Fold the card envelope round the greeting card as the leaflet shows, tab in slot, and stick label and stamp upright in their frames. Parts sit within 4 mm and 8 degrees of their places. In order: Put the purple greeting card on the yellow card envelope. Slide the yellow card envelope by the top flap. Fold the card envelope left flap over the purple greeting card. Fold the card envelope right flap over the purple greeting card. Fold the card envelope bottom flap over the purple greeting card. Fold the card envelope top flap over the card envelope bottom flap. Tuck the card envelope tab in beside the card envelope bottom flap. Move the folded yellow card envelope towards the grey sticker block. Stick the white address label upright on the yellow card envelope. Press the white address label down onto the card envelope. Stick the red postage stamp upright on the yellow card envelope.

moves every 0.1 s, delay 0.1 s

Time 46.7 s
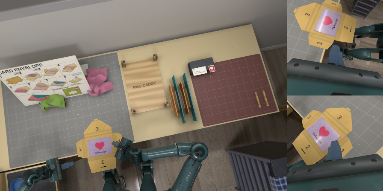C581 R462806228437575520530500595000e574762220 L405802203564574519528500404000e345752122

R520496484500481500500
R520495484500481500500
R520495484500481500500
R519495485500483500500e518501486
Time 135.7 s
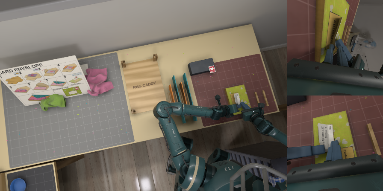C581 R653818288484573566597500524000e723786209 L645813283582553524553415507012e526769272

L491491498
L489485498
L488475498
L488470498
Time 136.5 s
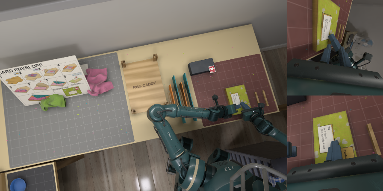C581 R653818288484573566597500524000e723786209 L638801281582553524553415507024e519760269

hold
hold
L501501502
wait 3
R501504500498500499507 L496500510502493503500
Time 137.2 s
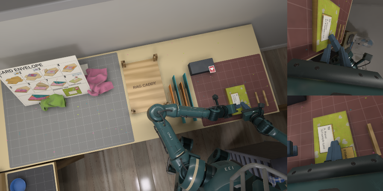C581 R653818288484573566597500524000e723786209 L638801281582553524553415507024e519760269

R501500500 L491500519504486505500
R501496500 L490499523506483505500
R499493501 L489498523506483504500
R493493508 L489498523506483504500
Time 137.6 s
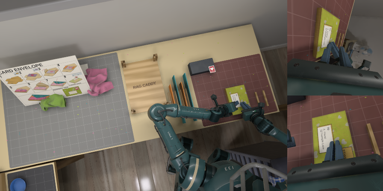C581 R653817288484574565597500524004e723786210 L635801288574555539556418511024e520761269

R488498516 L489498523506483505500
R485501520 L488499523506483505500
R485501520 L488498522506483505500e515494506
R485500520 L488498521505483505500
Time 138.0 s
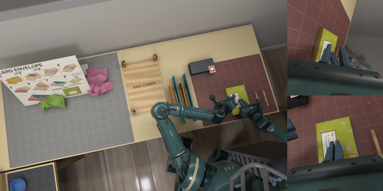C581 R649816293484574565597500524004e718785215 L631800297558555560557420519024e524762271

R486501519 L488498521505483505500
R491506512e490498508 L488498521506483505500
R497511504e497501501 L487498521506483505500
R501508500 L487498520506483505500
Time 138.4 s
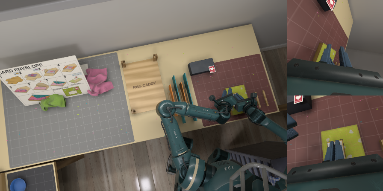C581 R643817301485575565597500524004e712785221 L625799307537553576557422527024e532760274

R501505499 L487499520506482505500
R501500499 L488498521506482505500
R501494497 L488497520506483505500
R504494487 L487497519505483505500
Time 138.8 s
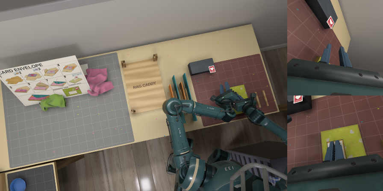C581 R643817301484574565597500524004e712785221 L619798316509547588554424535024e542759277

R506498477 L487497518505483504500
R505506482 L487497518506483504500
R502511493 L488497517506485505500
R500509499 L492498511503490503500
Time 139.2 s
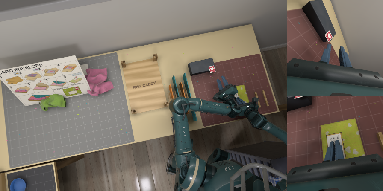C581 R645817294484574565597500524004e716786217 L614797323487541590550424542024e548760278

R500505500 L497499504501496501500
R500500500
R500494498 L501501500
R503494487
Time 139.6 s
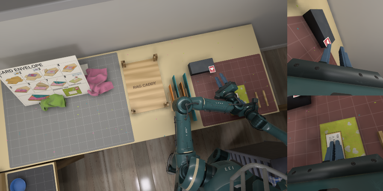C581 R645817294484574565597500524004e716786217 L612796326477538590548424544024e552760278

R506498477
R505506482
R501511493
R499509499
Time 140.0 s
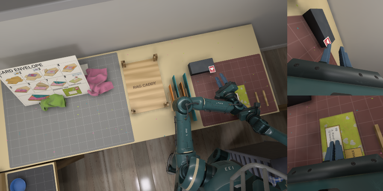C581 R647817287484574565597500523004e719786214 L613796326477538590548424544024e552760278

R500505500
R500498500
R500490499499500500497
R505482495
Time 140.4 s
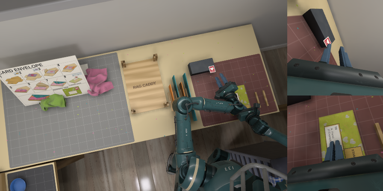C581 R647817287484574565597500523004e720787213 L612797326477538590548424544024e552760278

R511480490500501500500
R519484483499502500500
R525487478499503500500e521489478
R528488475500503500500e523489472
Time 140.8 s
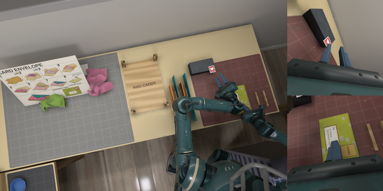C581 R651810283485574565598500522000e723783210 L612797326477538590548424544024e552760278

R528489475500503500500e522490470
R528490474500503500500
R526490476
R516493485500501500500
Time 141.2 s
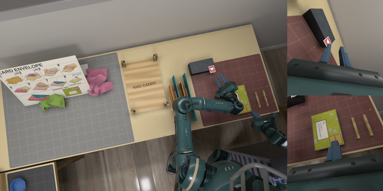C581 R663805272488574566598500518000e733779197 L612797326477538590548424544024e552760278

hold
hold
hold
hold
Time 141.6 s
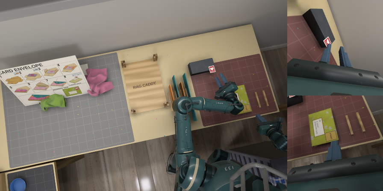C581 R667803268489574566599500517000e735778192 L612797326477538590548424544024e552760278

hold
hold
L499500499
hold
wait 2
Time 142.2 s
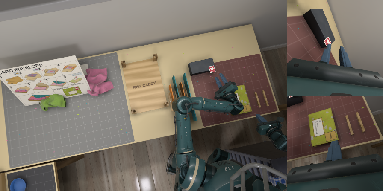C581 R667803268489574566599500517000e735778192 L612796326477538590548424544024e551760278

L500505502503498493500
L499510505505496487500
L498513506506495484500
L498512506507495484500
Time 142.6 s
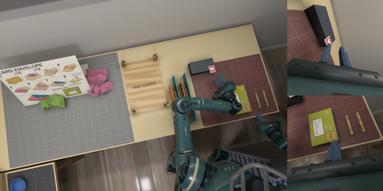C581 R667803268489574566599500517000e735778192 L612800327479536591534415541024e550764278

L498513505507495484500
L498513505506495484500
L498512506506495484500e498512499
L498512506506495485500e500512499
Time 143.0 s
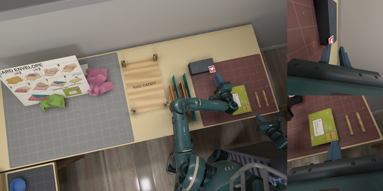C581 R667803268489574566599500517000e735778192 L611805329480532592512407535024e549770278

L498511508505495487500e500511499
L498510510504497490500e499509499
L497507511
L496505512501499498500
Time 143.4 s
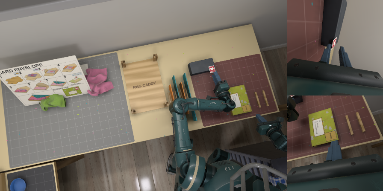C581 R667803268489574566599500517000e735778192 L610809333480529593494404529024e549774277

L497504512
L498504511
L499502506
L499500502
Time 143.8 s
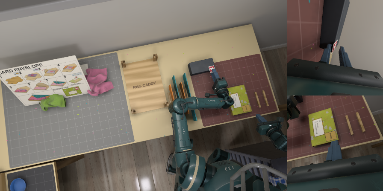C581 R667803268489574566599500517000e735777192 L609811338479529593493404528024e549775277

hold
L500500500500500500495
hold
hold
L500500500500500500495
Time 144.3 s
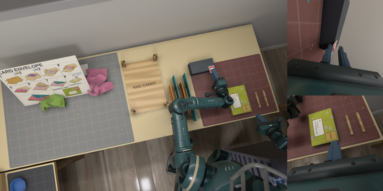C581 R667803268489574566599500517000e735777192 L609811338479529593493404528019e549775277

hold
L500500500500500500496
hold
L500500500500500500497
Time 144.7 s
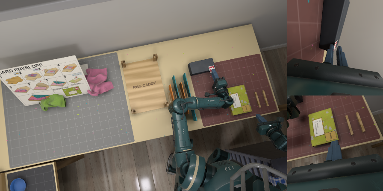C581 R667803268489574566599500517000e735777192 L609811338479529593493404528010e549775277

hold
L500500500500500500497
hold
hold
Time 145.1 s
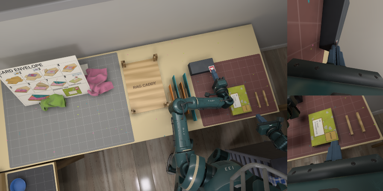C581 R667803268489574566599500517000e735777192 L609811338479529593493404528000e549775277

L500499500500500498500
L500498500500498494500
L500498500501497491500
L501498500501497490500
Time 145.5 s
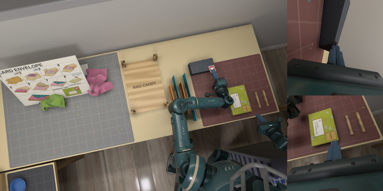C581 R667803268489574566599500517000e735777192 L609810338479530593489405528000e548775277

L500497500501497490500
L500495500502497489500
L500495500502498494500
L500496500500501504500
